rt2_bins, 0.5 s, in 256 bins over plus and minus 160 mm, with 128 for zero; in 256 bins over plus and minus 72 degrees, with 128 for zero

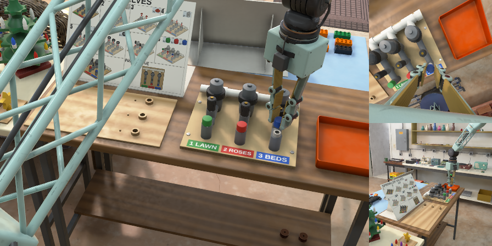R 588 -651 922, 0 1 -100, -87 -50 -1, 26. Base. Camera -273 -190 1662, 75 -18 -63, -21 -98 3

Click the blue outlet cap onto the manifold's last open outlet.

0 128 127 119 128 128 128 229 128 128 128
